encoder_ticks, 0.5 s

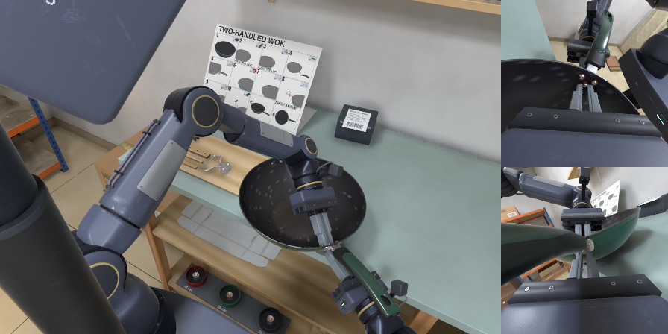R joints 72 72 41 120 63 40 18, 424 -129 55, 54 84 7, 81 -50 -29, 7. L joints -11 68 8 68 27 76 81, 446 -100 67, -57 -62 -53, -82 45 35, 8. Torso joints 526. Base. Camera -70 -199 746, 64 38 -67, 51 -86 0
2865,2862,2510,3416,2763,2503,2251,7,1923,2816,2134,2827,2351,2918,2966,8,526,0,0,2048

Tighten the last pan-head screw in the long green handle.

2806,2833,2454,3375,2733,2597,2478,4,2015,2780,2256,2931,2300,2757,2499,13,527,0,0,2048
